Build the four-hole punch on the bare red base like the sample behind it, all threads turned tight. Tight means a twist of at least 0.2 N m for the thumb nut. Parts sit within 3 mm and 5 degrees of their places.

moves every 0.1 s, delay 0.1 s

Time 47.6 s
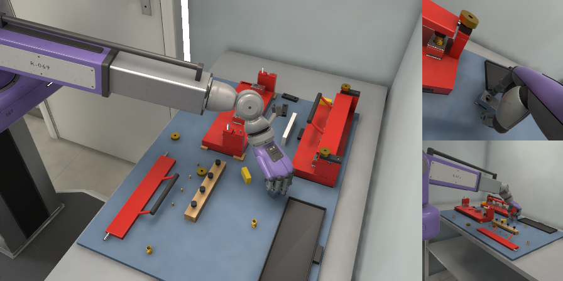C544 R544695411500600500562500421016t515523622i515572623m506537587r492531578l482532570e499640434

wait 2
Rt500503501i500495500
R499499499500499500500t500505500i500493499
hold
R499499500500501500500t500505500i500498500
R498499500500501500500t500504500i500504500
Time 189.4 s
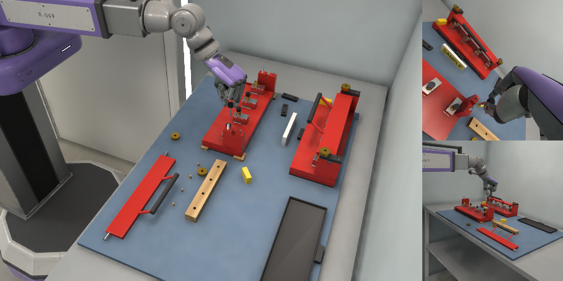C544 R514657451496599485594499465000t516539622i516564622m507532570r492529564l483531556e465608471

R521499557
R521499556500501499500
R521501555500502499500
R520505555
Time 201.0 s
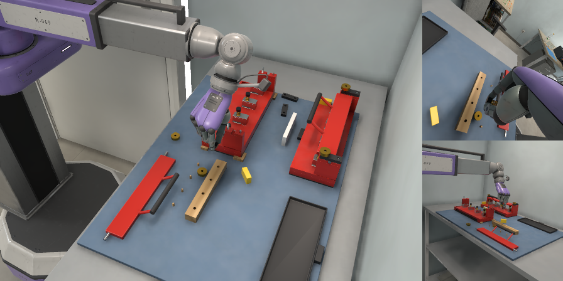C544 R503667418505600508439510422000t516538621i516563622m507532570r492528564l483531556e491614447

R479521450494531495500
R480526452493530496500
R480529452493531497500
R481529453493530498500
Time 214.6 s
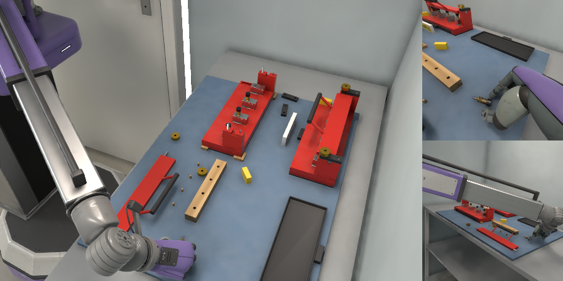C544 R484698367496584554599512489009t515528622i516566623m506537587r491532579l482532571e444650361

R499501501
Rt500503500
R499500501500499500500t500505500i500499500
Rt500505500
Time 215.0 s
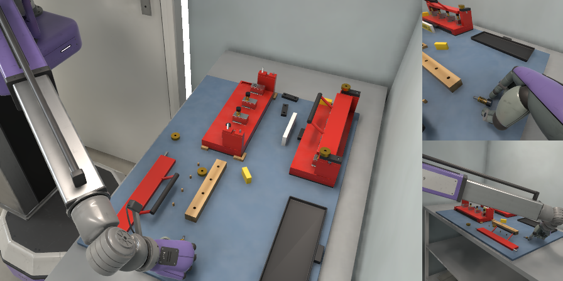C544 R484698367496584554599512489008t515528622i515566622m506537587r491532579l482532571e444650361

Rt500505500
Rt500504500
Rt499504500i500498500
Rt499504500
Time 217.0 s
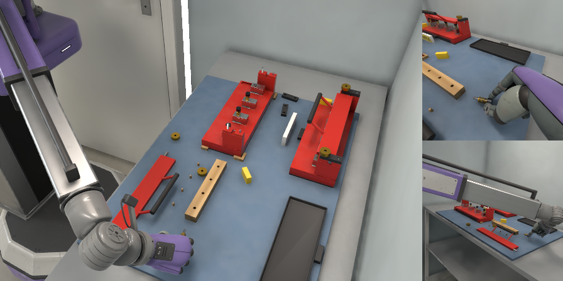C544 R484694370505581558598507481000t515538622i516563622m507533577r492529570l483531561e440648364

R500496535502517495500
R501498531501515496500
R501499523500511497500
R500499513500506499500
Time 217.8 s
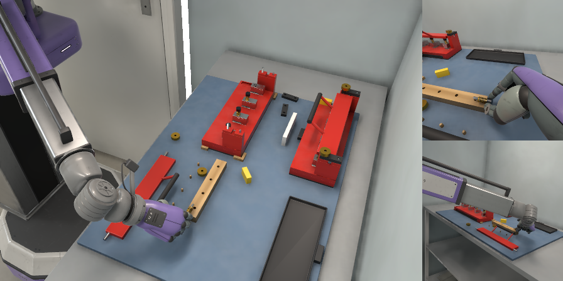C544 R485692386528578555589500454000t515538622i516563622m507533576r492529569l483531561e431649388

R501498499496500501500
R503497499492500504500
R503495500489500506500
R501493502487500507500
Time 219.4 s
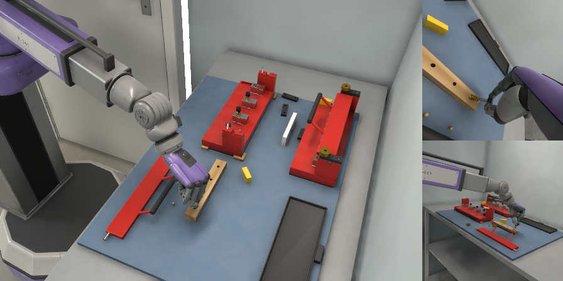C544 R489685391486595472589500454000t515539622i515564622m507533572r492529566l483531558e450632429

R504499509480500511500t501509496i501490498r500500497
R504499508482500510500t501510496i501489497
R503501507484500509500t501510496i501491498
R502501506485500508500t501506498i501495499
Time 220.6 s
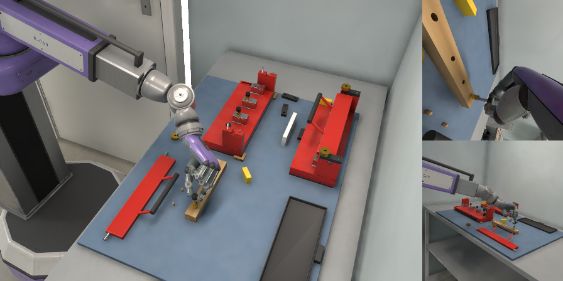C544 R492684396465565432589500454000t515539621i516564622m507533575r492530569l483531561e461643450

hold
R498500499
hold
hold
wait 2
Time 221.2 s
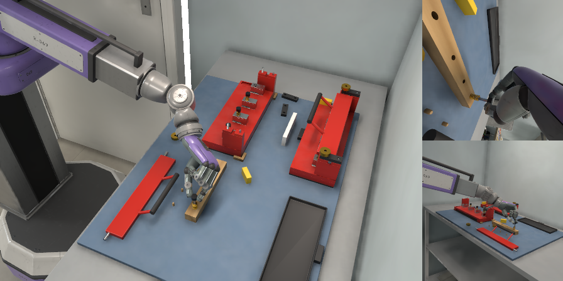C544 R492685395465565432589500454000t515539621i516564622m507533575r492530569l483531561e461643450

hold
R499500501
R499502501
R499503501
R499504500
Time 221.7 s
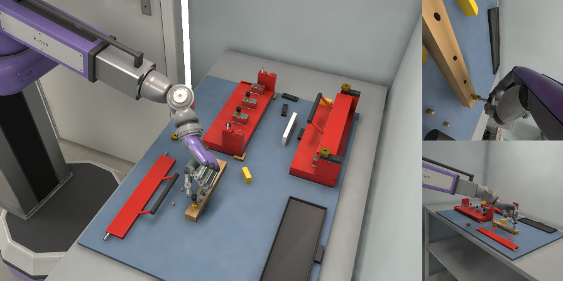C544 R492685396465565432589500454000t515539621i516564622m507533575r492530569l483531561e461644451

R499503500
R499503500
hold
hold
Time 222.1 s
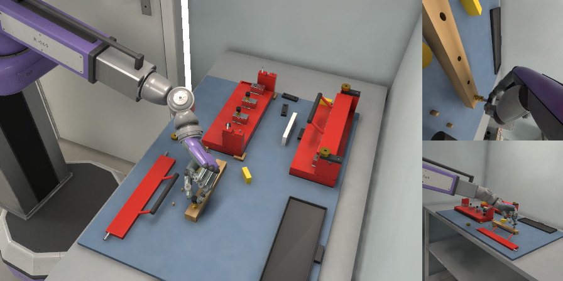C544 R491687396465565432589500454000t515539621i516564622m507533575r492530569l483531561e461645451

hold
R499500500
R499502500
R499504500
R500505499
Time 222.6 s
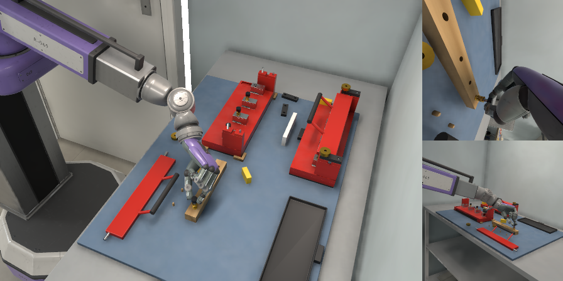C544 R491688396465565432589500454000t515539621i516564622m507533575r492530569l483531561e461646451

R500504499
R499503500t501504499m500500501r500500499
hold
hold
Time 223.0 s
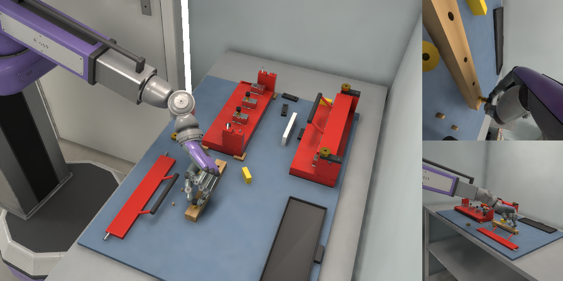C544 R492690396465565432589500454000t515538622i516564622m507533576r492530569l483531561e461647450

hold
Rt501502499i500497500r500500499l500500501
R499499500500499500500t500500499i500501500r500500499l500500499
Rt500499500r499500500l501500500
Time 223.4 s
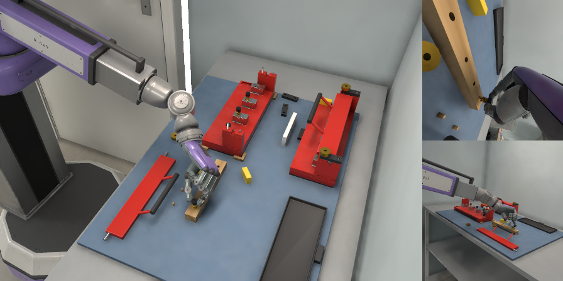C544 R492690396465565432589500454000t515538622i516564623m507533576r492530569l483531561e461647451

R499499499500500500500i500501500r499500500l501500500
Rt500499500r500500501l500500501
R499499500501500500500t500499500i500501500r501500500
R499498499505500497500t500496500i500504500
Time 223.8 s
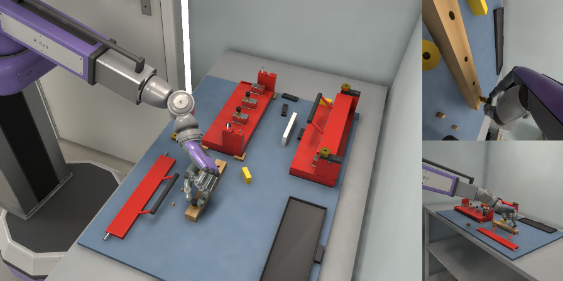C544 R492690396465565432589500455000t515537622i516566623m507533576r492530569l483531561e461647450

R498496498511500494500t500495500i500504500m500500502r500500501l500500502
R497493496520500490500t500492500i500504500m500500505r499500504l500500505
R497491495526499487500t500493500i500503500m499502507r499500505l500500505
R497491494529498485500i499502500m499502507r500500505l500501503
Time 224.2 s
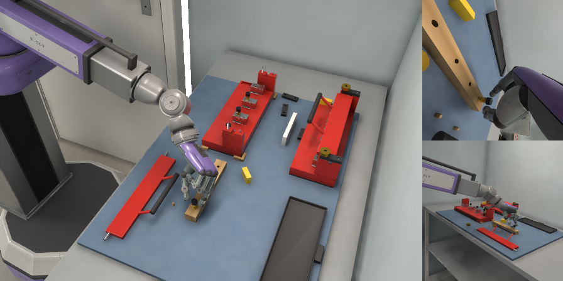C544 R491689395472580447589500455006t515530622i516570623m507533580r492530572l482531564e458642445

R497492494529498485500t500497500i499500500m500501503r500501503l500501502
R497493495524499487500m500501503r500501503l500501502
R498494497517500491500i500498500l500501505
R499497499509500495500i500498500m500501502
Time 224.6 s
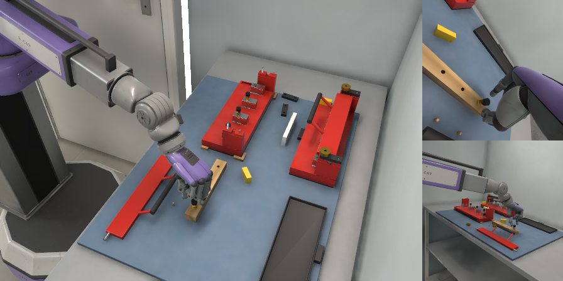C544 R491687395488596476590500457011t515527622i515571623m507535585r492531576l482532567e450633430

hold
R499500500
R499499500
hold
R499501500
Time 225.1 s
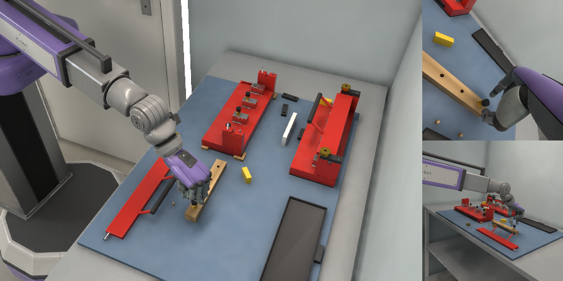C544 R491686394492598483590500457011t515526622i515569623m507536586r491531578l482532570e449632427

R499504500
R499509500
R499513500501499500500
R500513500
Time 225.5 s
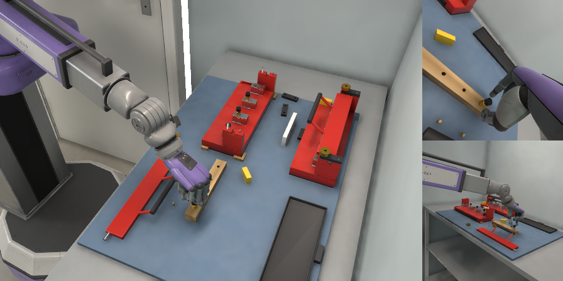C544 R491689395492598483590500457011t515526622i515569623m507536586r491531578l482532570e449634427

R500509500
R499505500
R499502500
hold
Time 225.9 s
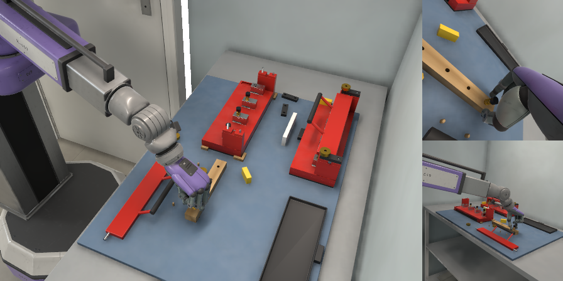C544 R491693394492598484590500457011t515526622i515569623m507536586r491531578l482532570e449637426

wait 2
Rt500503500i500497500
Rt500504500i500496500
Rt500504500i501496499
Rt500504500i501496499
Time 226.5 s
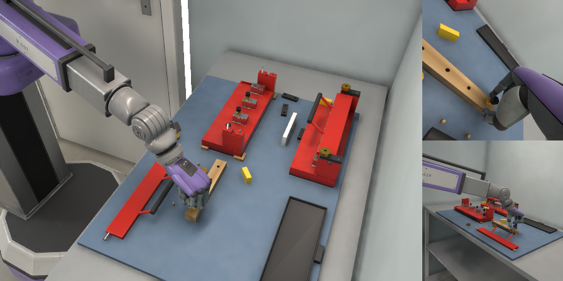C544 R491693394492598484590500457008t515528622i515567623m507536586r491531578l482532570e449638426

Rt500504500i500498500
Rt500504500i500502500
Rt500504500
Rt500504500i500498500
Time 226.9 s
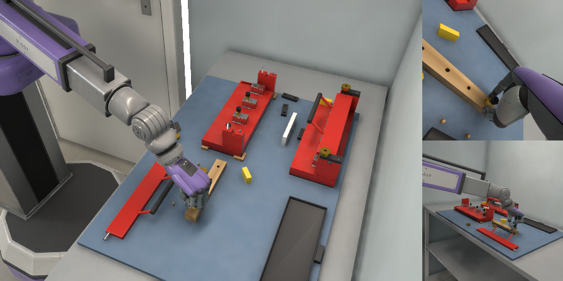C544 R491693394492598484590500457002t515533622i516564622m507536586r491531578l482532570e449638426

Ri500496499
Rt500503500i501495499
Rt499503500i500498500
Rt500499500i499506501
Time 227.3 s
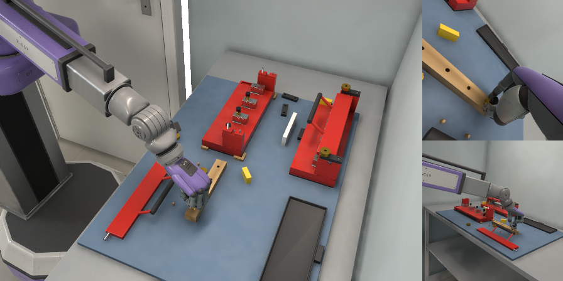C544 R491693394492598484590500457000t515537622i516562622m507536586r491531578l482532570e449638426

Rt501504498i500501500m500500499r500500498l500500499
Rt501511496i501493498m500498496r500499496l501499496
Rt501510497i501491498m500498496l502499496
Rm500498496r500499496l502499496
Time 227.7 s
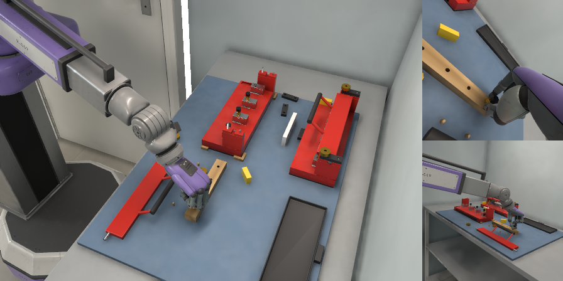C544 R491693394492598484590500457000t515539621i516564622m507536586r491531578l482532569e449638426

Rm500498496r500499496l501499496
Rm500498496r500499496l501499496
Rm500498496r500499496l501499496
Rm500499496r500499496l501500496
Ri501494499m500499496r500499496
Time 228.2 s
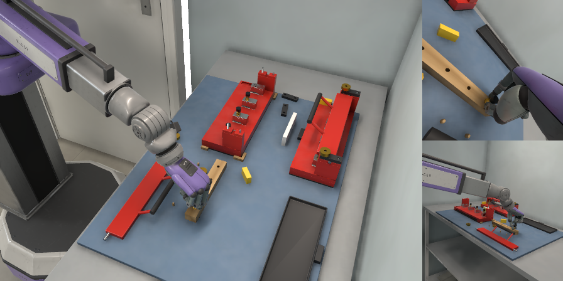C544 R491693394492598484590500457000t516540621i516562622m506534582r492529572l484530562e449638426

R499498500m500499496r500499496
R499496500m500499496r500499496l500500498
R499494500m500499496r500500496
R499492500m500499496l500501499
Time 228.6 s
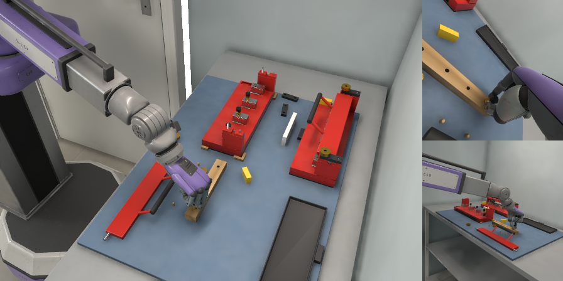C544 R491692394492598484590500457000t516540621i516563622m506533577r492528567l484530558e449637426

R499490500m501499496r500500497
R499489500m501499496r500500497
R500488501
R500487502m500500497r500501498
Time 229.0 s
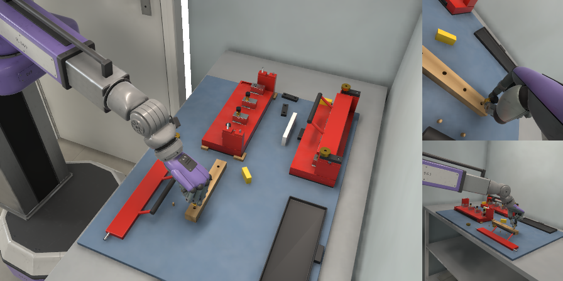C544 R491688394492598484590500457000t516541621i516563622m507532572r492528565l483531556e449634426

R502481507
R505471514
R508461522
R510454528
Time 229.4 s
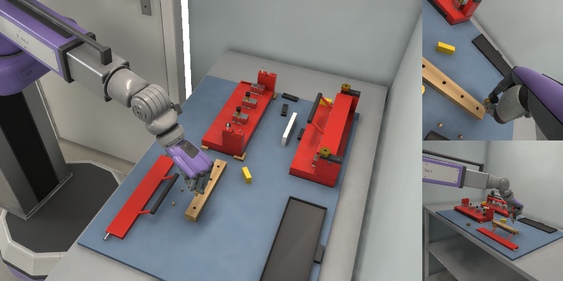C544 R492681397492598484590500457000t516541621i516563622m507532570r492529564l483531556e449628429

R513457534
R515466539
R518478545
R519490549500499500500
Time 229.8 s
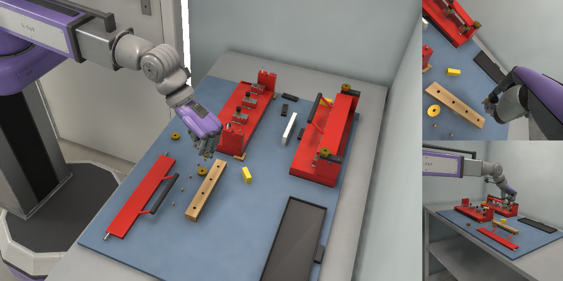C544 R498663413492598484590500457000t516541621i516563622m507532570r492529564l483531556e453614440

R521497553
R521499555
R521499554
R521499554500499499500
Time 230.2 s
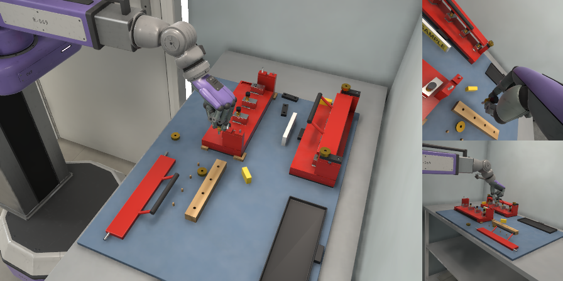C544 R507662435492598483591500458000t516541621i516563622m507532570r492529564l483531556e460612458

R521499555
R521499554
R521499554
R521499554
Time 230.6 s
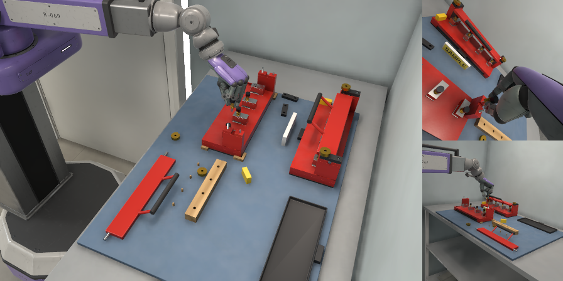C544 R516662458493598483591499459000t516541621i516563622m507532570r492529564l483531556e467612477

R521500554
R521501554
R521505553500499500500
R520511550
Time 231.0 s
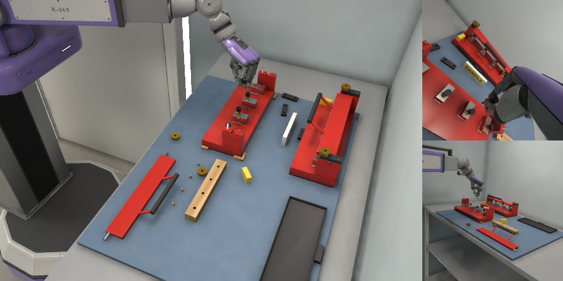C544 R524662477493598483591499459000t516541621i516563622m507532570r492529564l483531556e475613495

R519518548
R518524547501499499500
R516525543
R514525539
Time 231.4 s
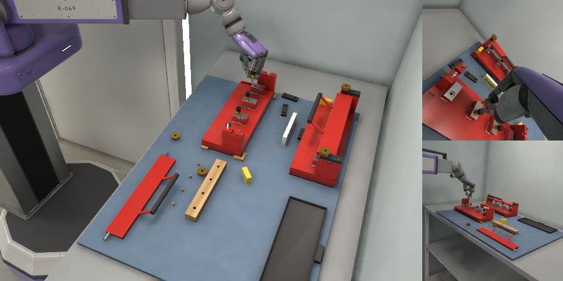C544 R532669498493598482591499460000t516541621i516563622m507532570r492529564l483531556e483619512

R511521529
R506515517
R502507507
R500502502
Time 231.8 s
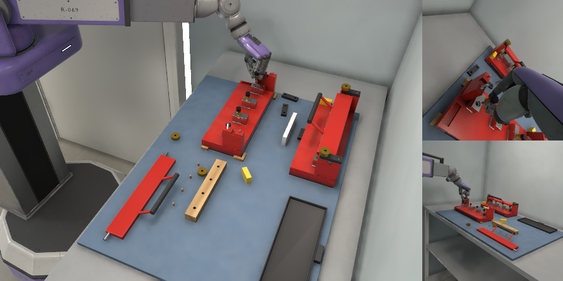C544 R537679511494598482592499460000t516541621i516563622m507532570r492529564l483531556e488626522

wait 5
R499498499
hold
R499498499
hold
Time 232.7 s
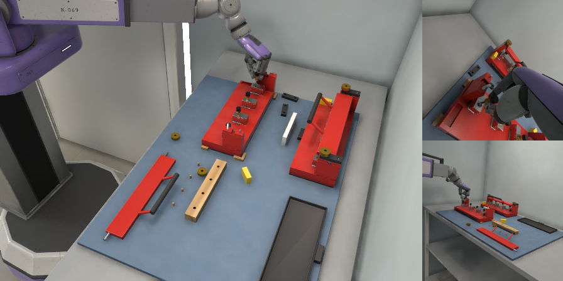C544 R537679511494598483592499460000t516541621i516563622m507532570r492529564l483531556e488627523

hold
R499499499
R499500499
R498502499
R498504500
R498505500
R499504500
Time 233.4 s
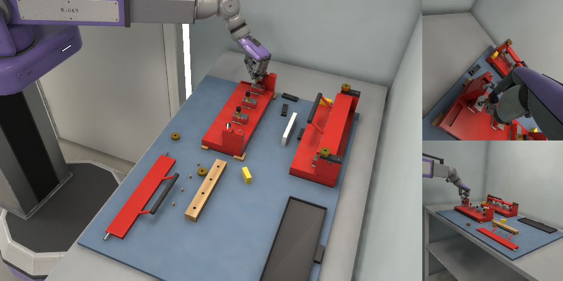C544 R537680511494598483592499460000t516541621i516563622m507532570r492529564l483531556e488628523

R499502499
hold
hold
hold
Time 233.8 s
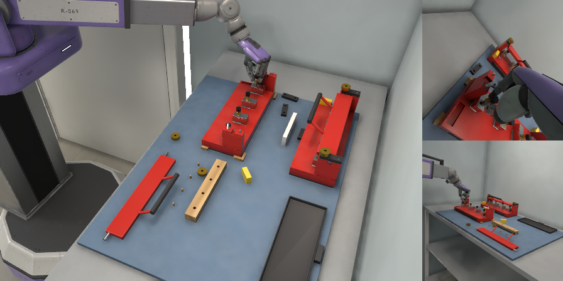C544 R537682511494598483592499460000t516541621i516563622m507532570r492529564l483531556e488629523

R499499500
R499500501
R499501500
R499502500
R499503499
R499503500
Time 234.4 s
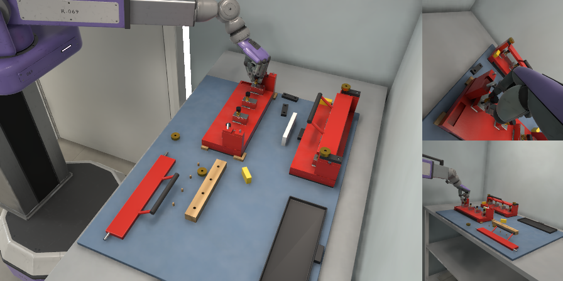C544 R537683511494598483592499460000t516541621i516563622m507532570r492529564l483531556e488630523

hold
hold
R499499499
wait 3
R499500500
R499502499
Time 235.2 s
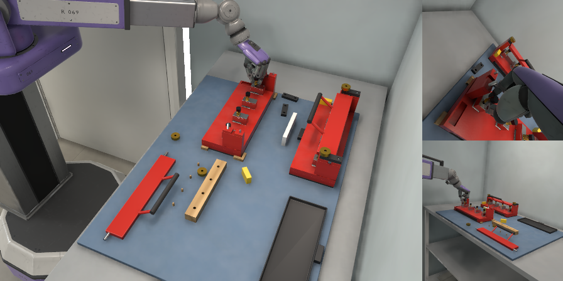C544 R537684511494598483592499460000t516541621i516563622m507532570r492529564l483531556e488631523

R499503499
R499502499
R499501500
hold
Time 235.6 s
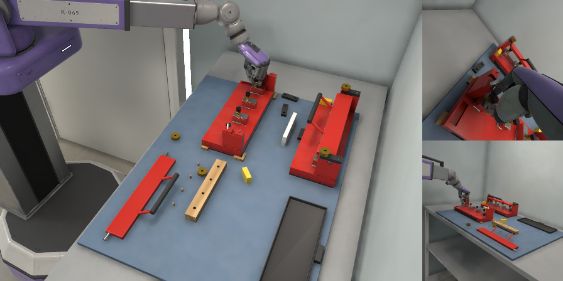C544 R537685511494598483592499460000t516541621i516563622m507532570r492529564l483531556e488632523

hold
hold
hold
R499499499500499500500t502506498
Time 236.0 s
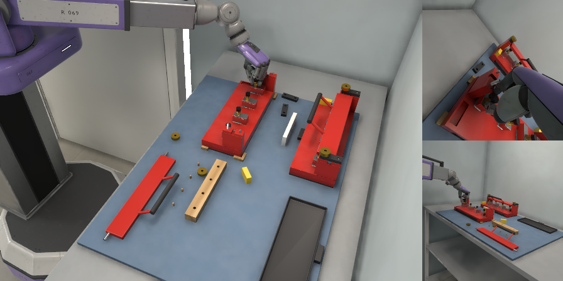C544 R537685511494598483592499460000t515541621i516563622m507532570r492529564l483531556e488632523

Rt500502499i500497499r500500499
Rt500499500i500501500r500500501l499500500
R499499500500501500500r499500500l499500500
R499499500500500500500t500499500i500501500r500500499l501500500
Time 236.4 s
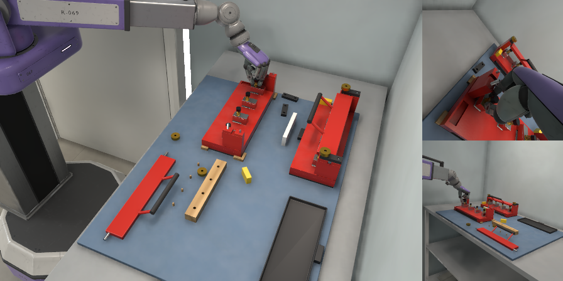C544 R537685511494598483592499461000t515540621i516564622m507532570r492529565l483531556e488632523

R499498500t500499500i500501500r500500499l501500500
R499494499t500497500i500502500
R499488499500501500500t500492500i500506500m500500503r500500503l500500502
R499484499t500488501i500508501m500501508l500499506
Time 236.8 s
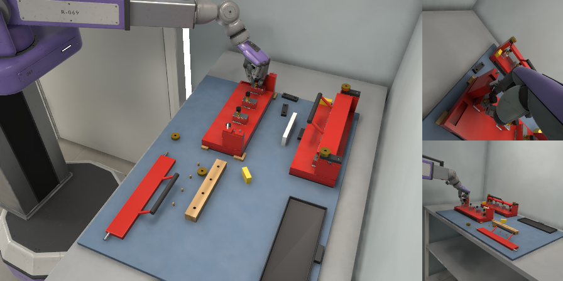C544 R537684511494598483592499461000t515538621i516566622m507532570r492529564l483531556e488631523

R499485500t500489501m500500509r499501509l500500506
R499490500i499502500m499502510l499501507
Rm499502506l500501505
Ri499498500m499503506r500502505l499501507
